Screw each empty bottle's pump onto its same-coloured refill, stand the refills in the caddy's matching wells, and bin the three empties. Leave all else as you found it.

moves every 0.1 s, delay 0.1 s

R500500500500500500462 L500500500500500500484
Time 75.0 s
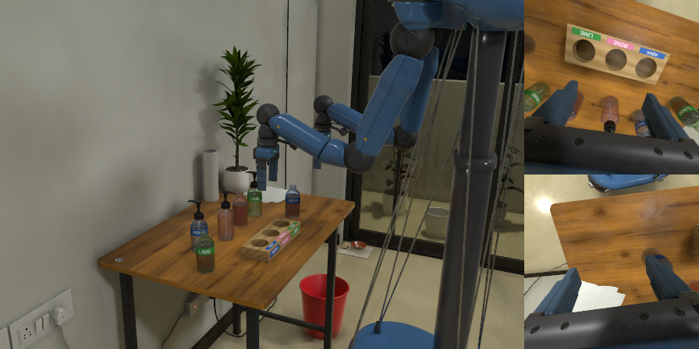C517 R560637734500600500464500407094e632603712 L507632657500600500464500407094e575598622

R496499497500504500500 L500502500498504502500
R489499494500510500500 L500504501495510505500
R479498488499518500500 L499508502491520509500
R468496482499527500500 L498512503487530514500
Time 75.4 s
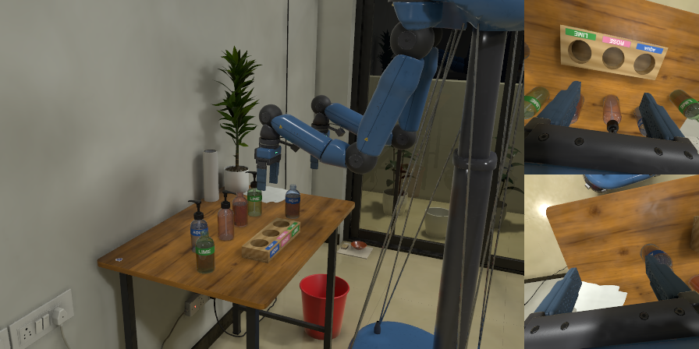C517 R556637732500600500454500411086e631603712 L507634657494600495454493411079e576598623

R463495478499532499500 L499514504483536515500
R462495477499534499500 L499514504481538515500
R462494476499535500500 L499512504479538514500
R463493475500535500500 L499511504478538514500
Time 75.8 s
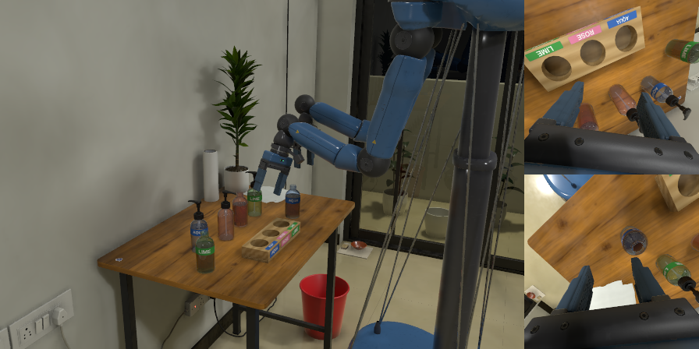C517 R540635722501600499418500443056e617600713 L506640659466592480421460453078e586601622

R465492475500534499500 L499509505477538513500
R466492475500534499500 L499508506476537512500
R466492475501534499500 L499508508476536511500
R467492475501534500500 L499507510475536511500
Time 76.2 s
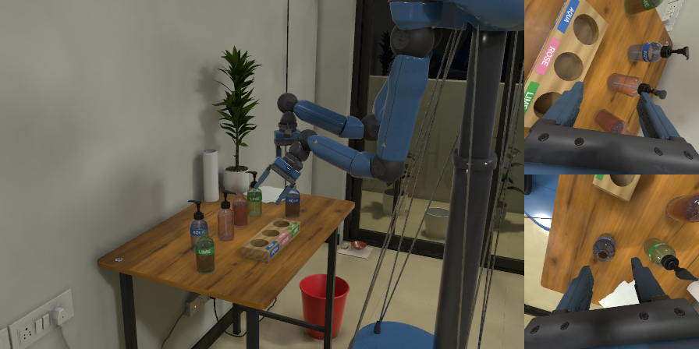C517 R525632711503600498400502492056e602595710 L506644662437574478422440519078e595603616

R468491473501534500500 L500506512474536511500
R470491472501534500500 L502506513473535511500
R470491471501534501500 L503506515473534511500
R471491470501534501500 L503505517472534512500
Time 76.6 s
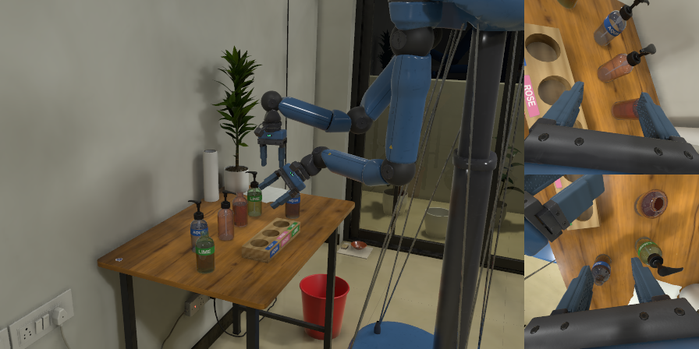C517 R511628699503600499410503543056e589587706 L506647667417555491459451577078e601603610

R472491469501534501500 L503505519472533512500
R473492468501534502500 L503506520472532512500
R478493473501529502500 L503506516477526511500
R485495481500521502500 L502504511484519508500
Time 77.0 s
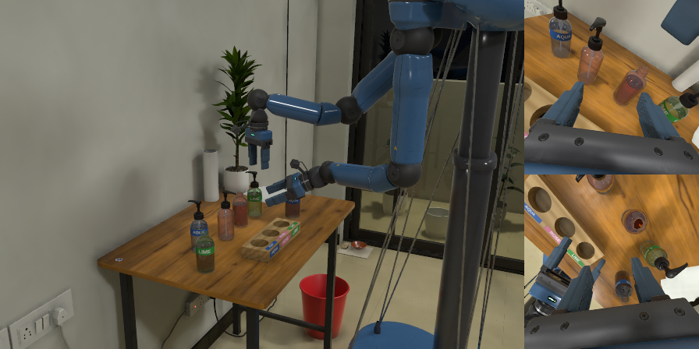C517 R498624684501600501446500584056e576575697 L507649676409539516513491599078e605603605

R492497489500512501500 L502502507491511505500
hold
R500499499
R501500500
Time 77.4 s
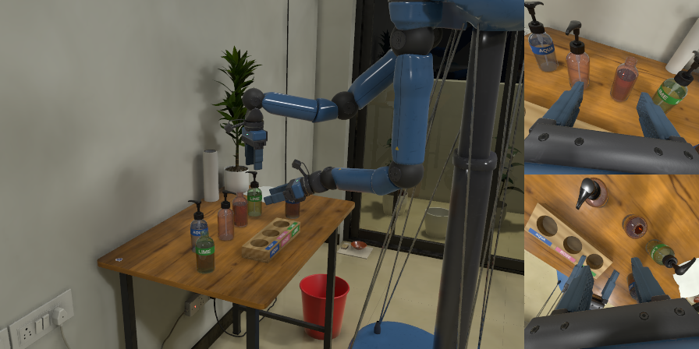C517 R496624681500600501455500589056e574572696 L508650678410537521523500597078e605603604

hold
B501503498
B502512494
B504524488
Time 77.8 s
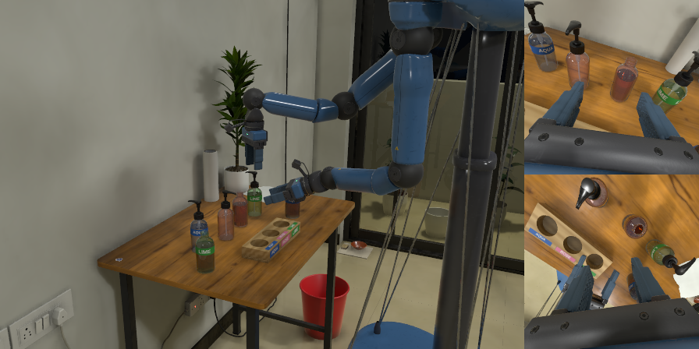C517 R496624681500600500455500589056e574572696 L507650678410537522523500597078e605603604

R499500497500500500500 B506535481
B508544477
R497501496 B509551474
B510556471
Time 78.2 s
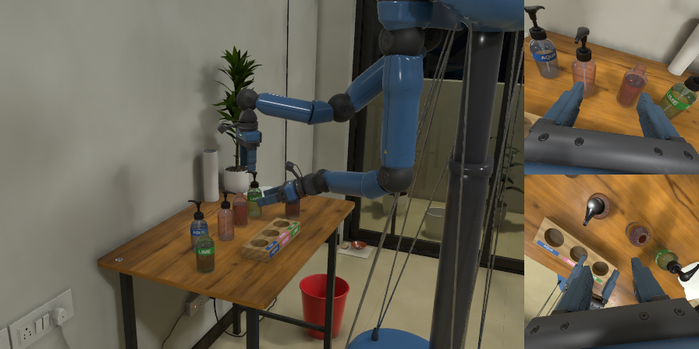C517 R489624675500600500461500592056e569573687 L501650672411537527529500596078e595603594

B510557469
B510555470
L500499501499500500500 B509551472
B508545476
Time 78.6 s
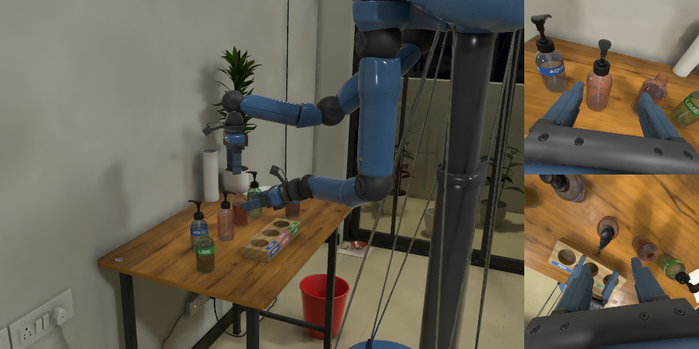C517 R478624667500600500469500595056e559572672 L489650663414537535538500593078e577603577

B506536481
B505526486
B503515492
R503499503
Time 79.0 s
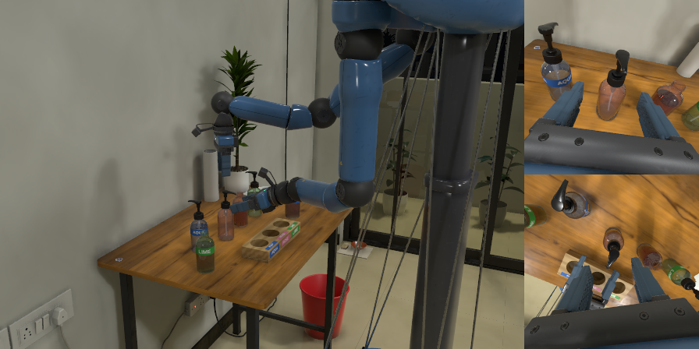C517 R471624663500600500475500597056e551572663 L482650658416537540543500591078e563603566

hold
hold
hold
hold
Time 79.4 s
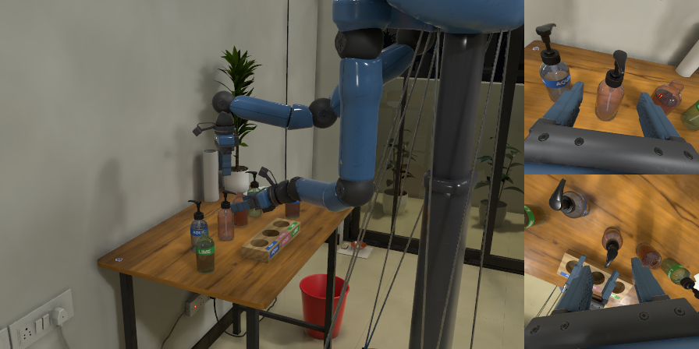C517 R472624664500600500475500597056e551573662 L483650659416537539543500590078e562603566

hold
hold
L501500501
hold
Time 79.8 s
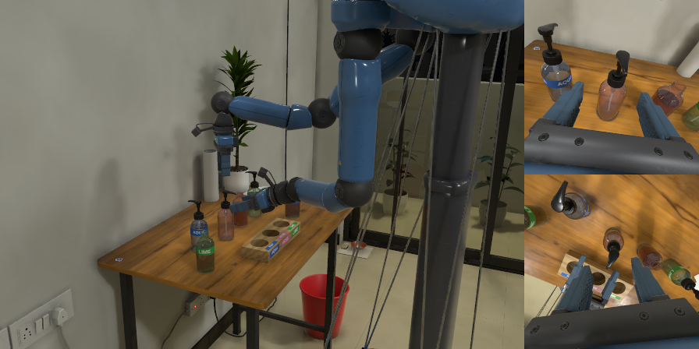C517 R471624663500600500475500597056e551573662 L482650658416537539543500590078e562603566

hold
R500502500 L500502500
R500508499e500508500 L500508499e500508500
R500516499e500517500 L500516499e500517499
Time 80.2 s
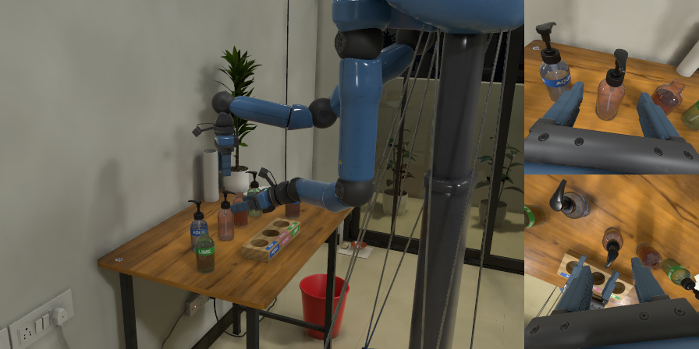C517 R471624664500600500475500597056e551573662 L482651659416537539543500590078e562603566

R500521500e500521500 L500521500e500521500
R500520501e500520500 L500520501e500520500
R500516501e500518500 L500516500e500519499
R500508500e500511500 L500508500e500511499
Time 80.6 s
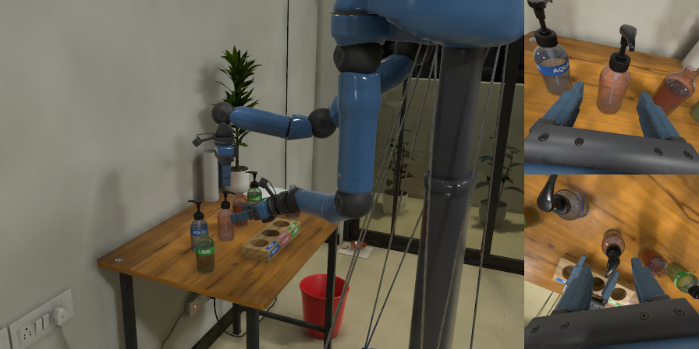C517 R471633664500600500475500597056e551581662 L482660659416537539543500590078e562611566

hold
hold
hold
hold
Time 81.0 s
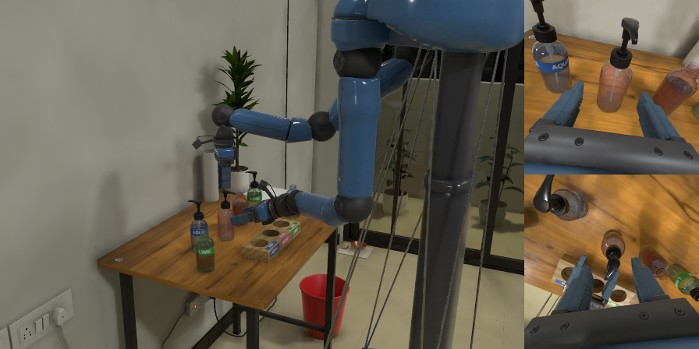C517 R471634664500600500475500597056e551583662 L482661659416537539543500590078e562614566

R501506501 L496502504
R502514502 L490505508
R502526502 L481509513
R501534502500501500500 L474512516
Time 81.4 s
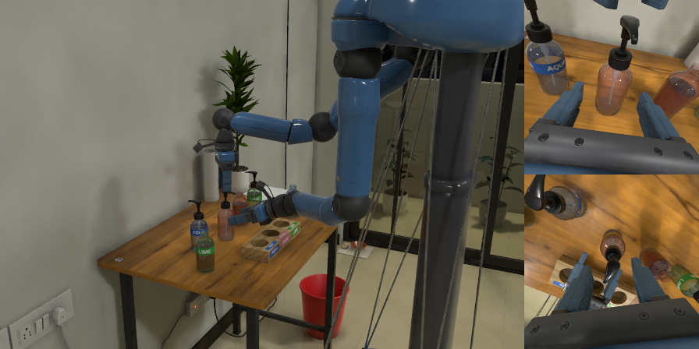C517 R472639664500600500475500597056e551584662 L479662661416537539543500590078e561614568

R500534502 L472512515
R500529501 L476510512
R500520500 L484507508
R500511499 L491504504
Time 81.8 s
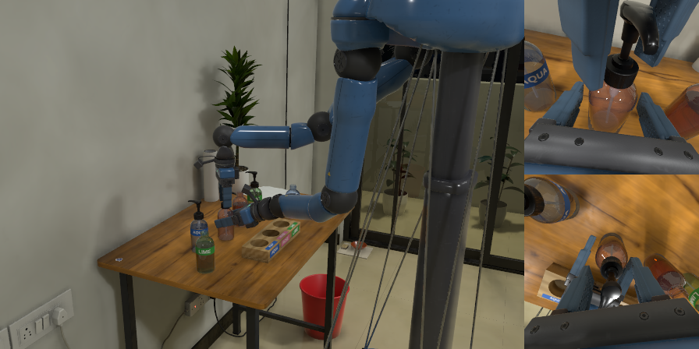C517 R472653665501600500475500597056e551584663 L468667667416537539543500590078e555614580

R500504499 L497501501
hold
hold
hold
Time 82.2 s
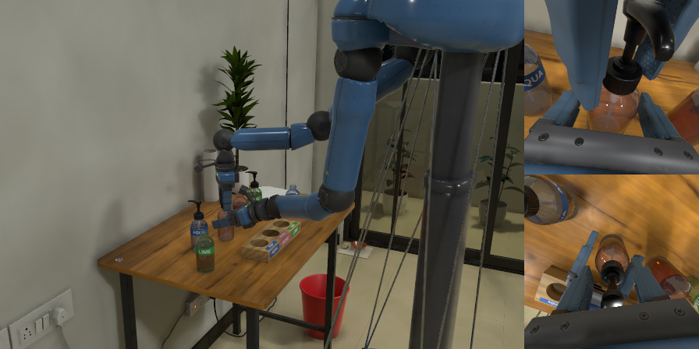C517 R472655665500600500475500597056e551583662 L466668668416537539543500590078e553613582

R501500500500500500460 L500500500500501500460
R501500500500500500460 L500500500500501500460
R500500500500500500460 L500500500500500500460
R500499500500500500460 L500499500500499500460
R500499500500500500462 L500499500500500500460
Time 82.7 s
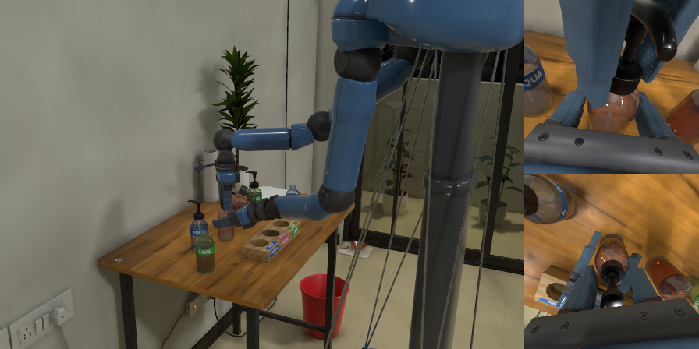C517 R472655665500600500475500597038e551583662 L466668668416537540543500590061e553613582

L500500500500500500490
L500500500500500500490
L500500500500500500490
hold
hold
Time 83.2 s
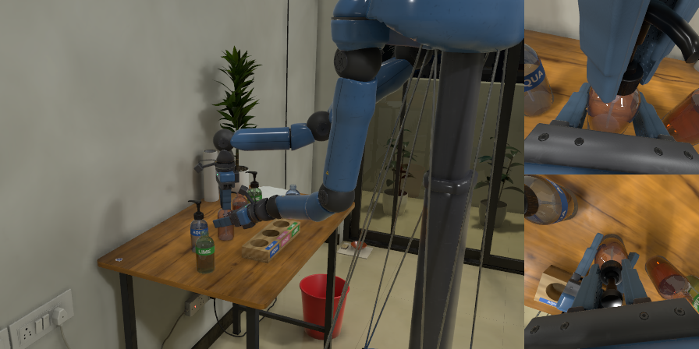C517 R472655665500600500475500597030e551583663 L466668668416537540543500590060e553613582

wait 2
R500499500500475500500
R500499500500451500500
R501500500500442500500
R501500500500441500500
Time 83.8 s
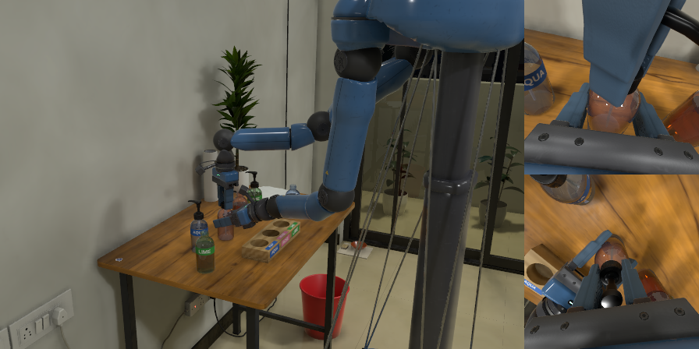C517 R472655665500600500435500576030e551583662 L466668667416537539542500591059e553613582

R500499499500441500500
R500499499500442499500
R500499500500442499500
R500499500499442499500
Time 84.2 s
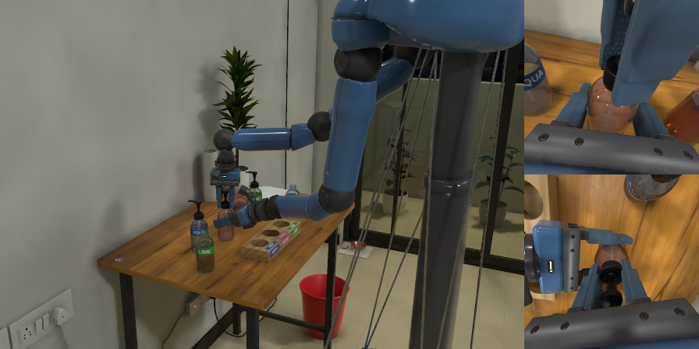C517 R472655665500600501400500497030e551584662 L466668668416537540543500590059e553613582

R500499500499442499500
R501499499500442500500
R501499499500442500500
R501499499500442499500
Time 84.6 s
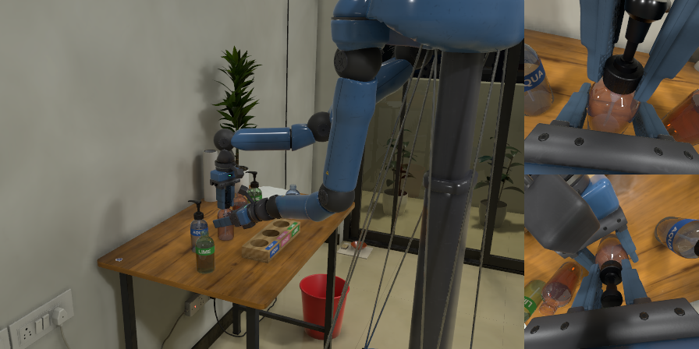C517 R472655665499600500448500414030e551584662 L466668667416537540543500590059e553613582

R500499500500442499500
R500499500500442499500
R500499500500442499500
R501499500500442499500
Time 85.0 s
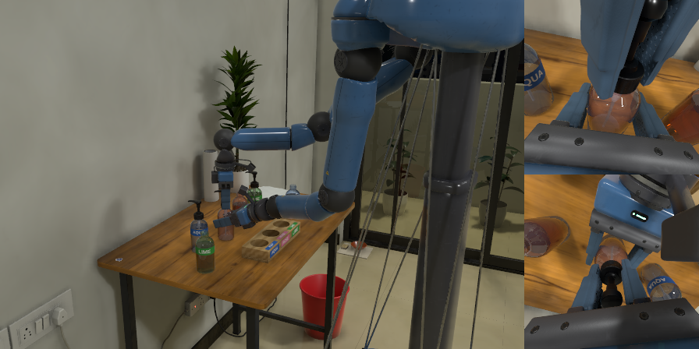C517 R472655665500600500533500406030e551584663 L466668668416538540543500590059e553613582

R501499500500442499500
R501499499500442499500
R501499499500442500500 L500499500
R501499500500442500500
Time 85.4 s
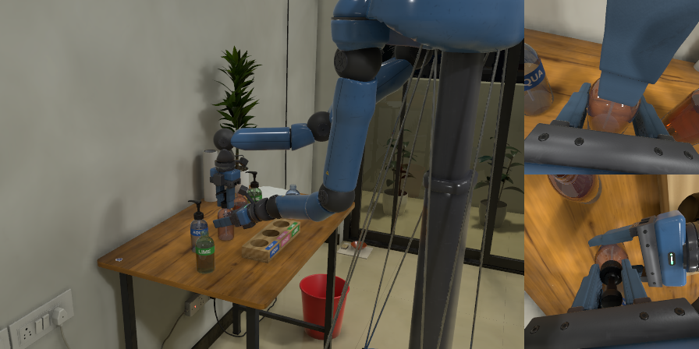C517 R472654665500600500590500456030e551584663 L466668668416538540543500590059e553613582

R500499500500442499500
R500500500501442499500
R500499500500442500500
R501500500500442500500
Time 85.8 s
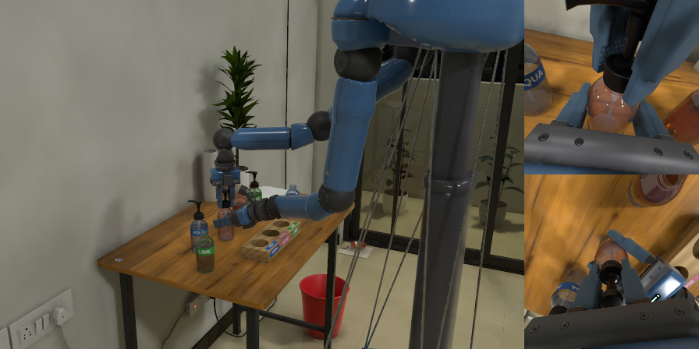C517 R472654665500600500586500551030e551583663 L466668668416537540543500590059e553613582

R501500500500442500500
R501499500500446500500
R500500500500467500500
R500500499500489500500
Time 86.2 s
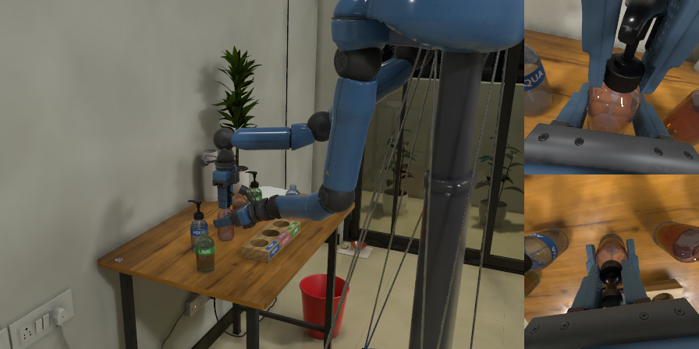C517 R472654665500600500533500594030e551584663 L466668668416537540543500590059e553613582

R500500500500498500500
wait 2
R501500499500500500510
R500500499500500500509
hold
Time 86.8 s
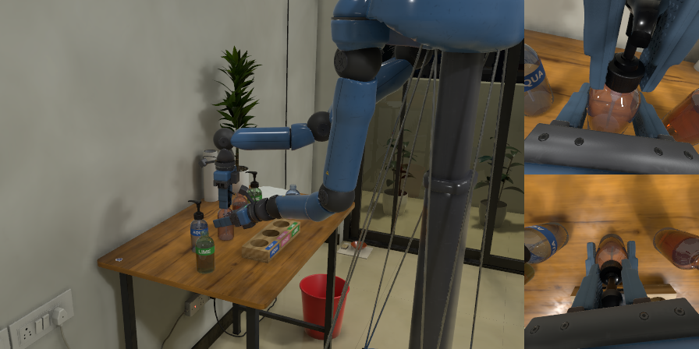C517 R472654665500600500529500596030e551584663 L466668668416537540543500590059e553613582

R500500500
hold
hold
hold
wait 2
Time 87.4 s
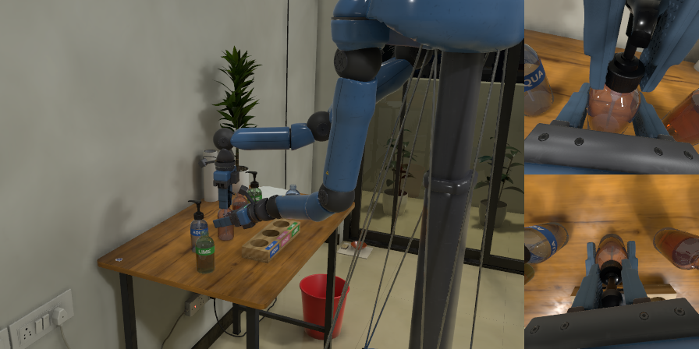C517 R472654665500600500529500596039e551583663 L466668668416537540543500590059e553613582

hold
R500499500
hold
R500499500500504500500
R500500500500525500500
R500500500500547500500
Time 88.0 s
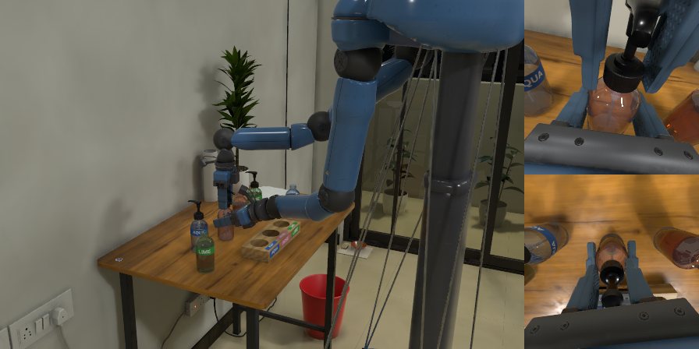C517 R472654665500600500536500593039e551583663 L466668668416537540543500590059e553613582

R501499500500556500500
R501499500500558500500
R500500500500558500500
R500500500500558500500
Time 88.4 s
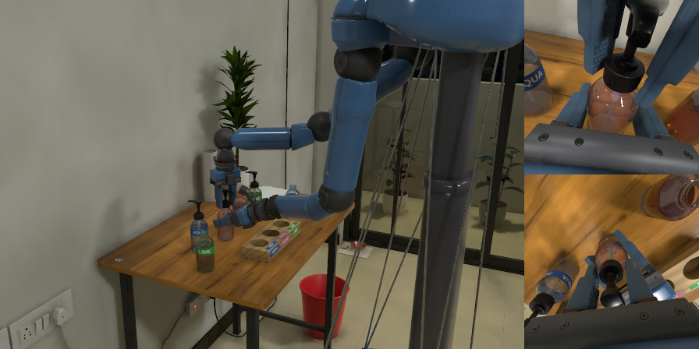C517 R472654665500600500589500545039e551584663 L466668668416537540543500590059e553613582

R500500500500558500500
R500500500500559500500
R500499500500559500500
R500499500500558500500
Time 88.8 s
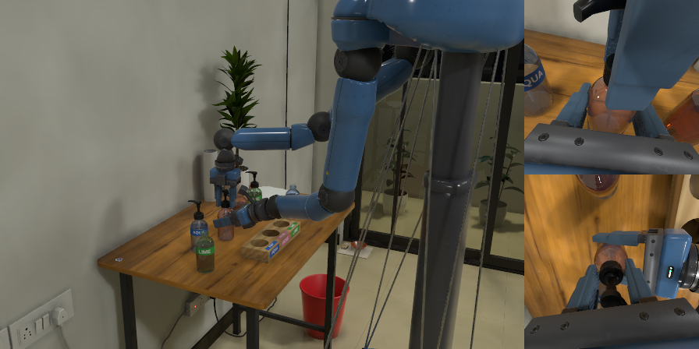C517 R472654665500600500591500459039e551584663 L466668668416537540543500590059e553613582

R500500500500558500500
R500500499500558500500
R500499499500558500500
R500499500500558500500
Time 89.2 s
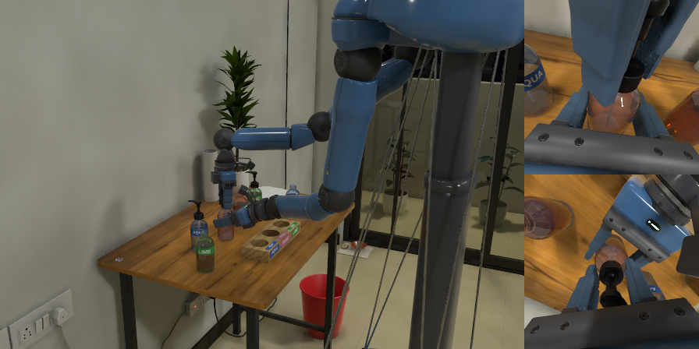C517 R472654665500600500526500403039e551584663 L466668668416537540543500590059e553613582

R500500500500558500500
R501500500499558500500
R501500500499559500500
R501500500500559500500
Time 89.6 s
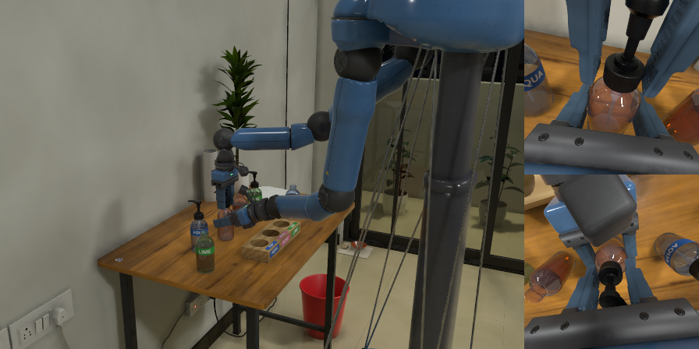C517 R472654665500600500433500426039e551584663 L466668668416537540543500590059e553613582

R500499500500558500500
R500499500500554500500
R500500500500534500500
R500500500
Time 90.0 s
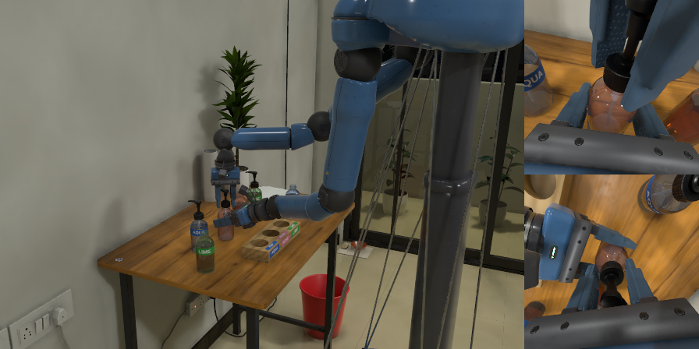C517 R472654665500600500400500499039e551583663 L466668668416537540543500590059e553613582

hold
hold
R500500500500500500461
hold
hold
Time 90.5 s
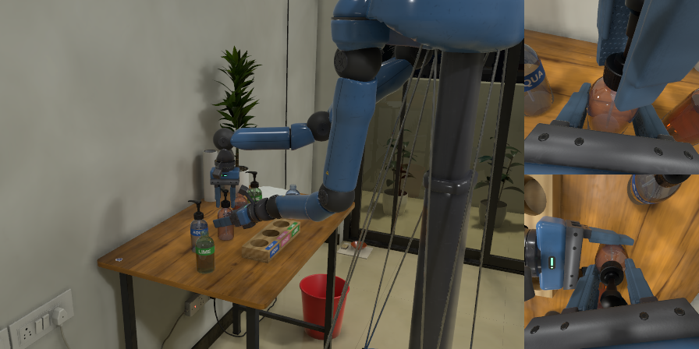C517 R472654665500600500400500503039e551583663 L466668668416537540543500590059e553613582

hold
hold
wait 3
R500499500500487500500
R500499500500463500500
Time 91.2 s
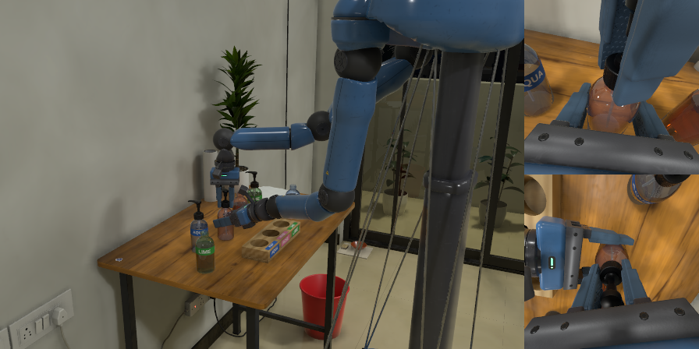C517 R472654665500600500400500500030e551583663 L466668668416537540543500590059e553613582

R500499500500447500500
R500499500500443500500
R500499499500442500500
R500499499500441500500
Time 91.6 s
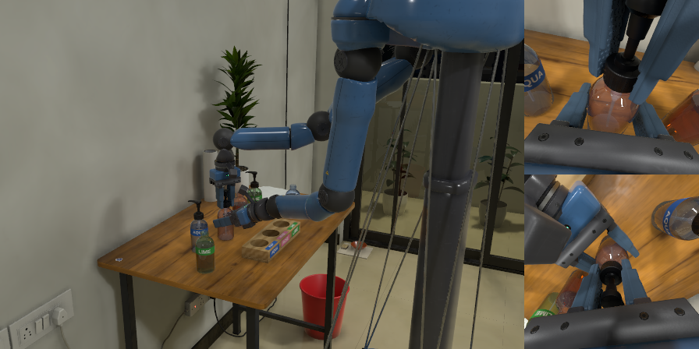C517 R472654665500600500421500438030e551583663 L466668668416537540543500590059e553613582

R500499499499441500500
R500499500499441500500
R500499500499442500500
R500499499499442499500
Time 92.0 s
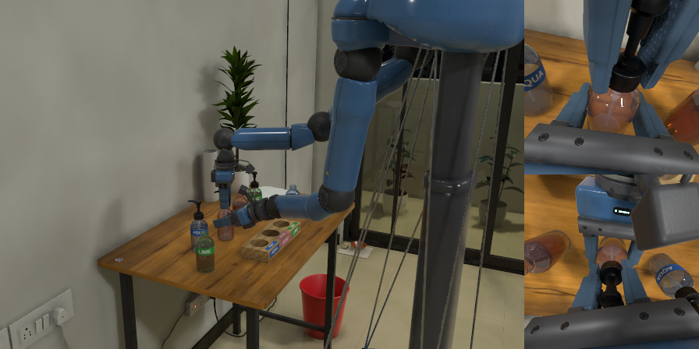C517 R472654665500600501499501400030e551584662 L466668667416538540543500590059e553613582

R500499499499442499500
R501499499499442499500
R501499499499442500500
R501499499500441500500
